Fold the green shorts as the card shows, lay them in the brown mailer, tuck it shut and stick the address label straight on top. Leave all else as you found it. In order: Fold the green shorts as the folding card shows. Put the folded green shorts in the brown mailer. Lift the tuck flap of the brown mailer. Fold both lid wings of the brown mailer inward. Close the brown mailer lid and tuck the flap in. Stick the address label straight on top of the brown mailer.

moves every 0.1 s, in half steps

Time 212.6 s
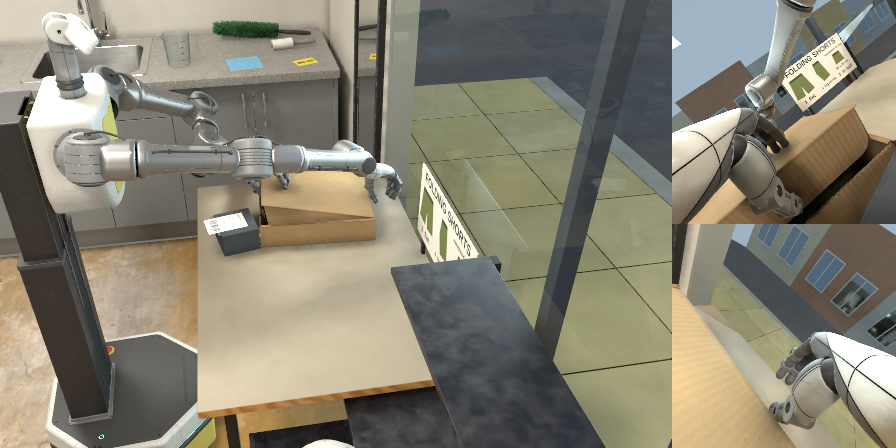C535 R532770677512599507588486546034t514524634i525575636m507575635r488576631e441698607 L448756666547588494413548512069t511495634i525410635m506410635r489415631e380732757

L498514499503500504500t502486500m500502500
Rt499496500 L498512499502500505500
Rt499497500 L499510497501500507500t502488500
L499508497501500507500i499503500
L499506497503500508500
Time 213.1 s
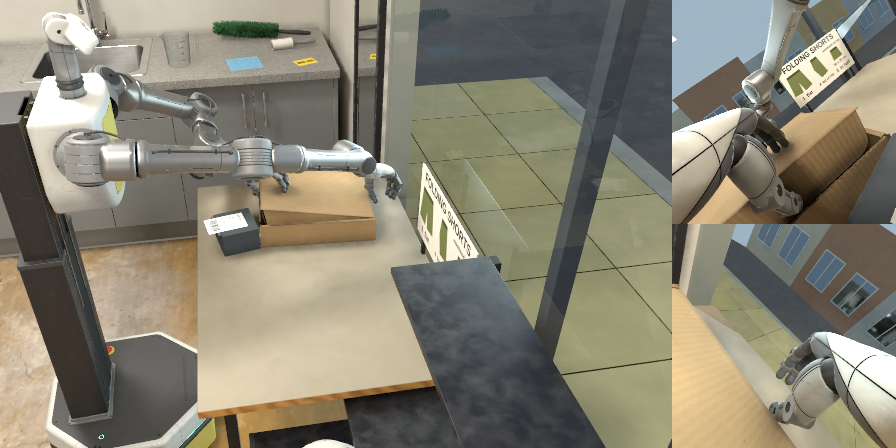C535 R532770677512599507588486546034t514525634i525575636m507575635r488576631e441698607 L448759666545589494411545512068t511494634i525410635m506409635r489415631e380733756

Rt500497500 L498504499503502508500e511484501
Rt500498500 L498502499501502507500i500503500
L500502500500500509500
L501502498502500510500m501505500
Rt500499501 L499504497503500508500
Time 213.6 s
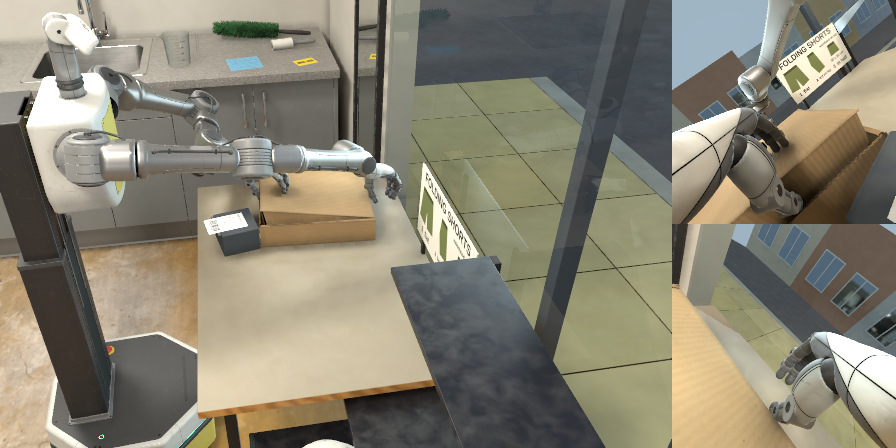C535 R532770677512599507588486546034t514525634i525575636m507575635r488576631e441698607 L447759666540592495409540512069t511494634i525410635m506408635r489415631e381731757

L499502497503500508500m500504500
L499502497502502510500m500505500
L501500498502502510500
Rt500500499 L498502499t501489500i500505500
L498502499503500508500t501487500i500506500
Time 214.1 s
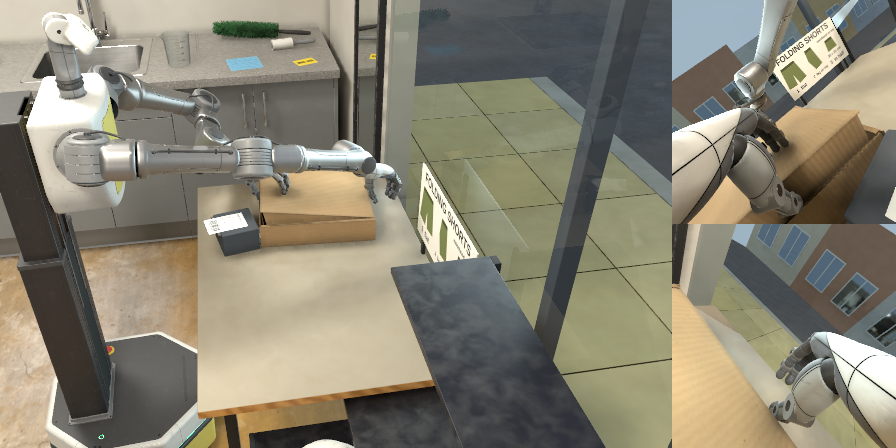C535 R532770677512599507588486546033t514526634i525575636m507575635r488576631e441698607 L447759666536593496408536512069t511494634i525409635m506407635r489415631e382730756

Rt500500499 L499504497502500510500t501486500
Lt501485500i500507500
L499502497503502508500t501484500i500508500m500506500
R495498497 L499502497502502510500t501483499
Rt500500501 L499502497502502510500t501483499m500507500
